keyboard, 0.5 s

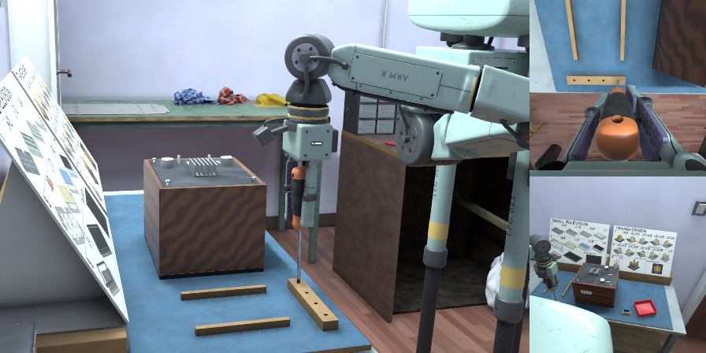R 72 294 979, 0 100 0, -29 0 96, 28. Base. Camera 441, 1 24 97, 100 -4 0

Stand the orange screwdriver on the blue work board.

> f7 x28
